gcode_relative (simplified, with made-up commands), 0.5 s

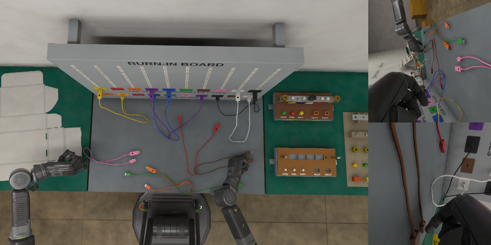R 383 -352 27, 23 -78 -59, 96 28 0, 14, tips 15 27 124, 16 67 126, 6 44 74, -10 40 66, -22 39 60. L 409 355 163, 73 -34 -59, 42 91 0, 16, tips 17 -25 106, 17 -69 108, 6 -43 74, -10 -40 66, -21 -39 60. Base. Camera 402 -62 1275, 13 -1 -99, 1 -100 1

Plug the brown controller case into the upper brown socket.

T1 G91 G1 X0.1 Y-0.1 Z-13.5 A0.0 B0.0 C0.0 S0.0
T1 M100 (thumb) 0.2 6.0 -1.2
T1 M100 (index) 0.3 -8.6 -1.4
T2 G91 G1 X-0.1 Y0.4 Z-0.1 A0.0 B0.0 C0.0 S16.3
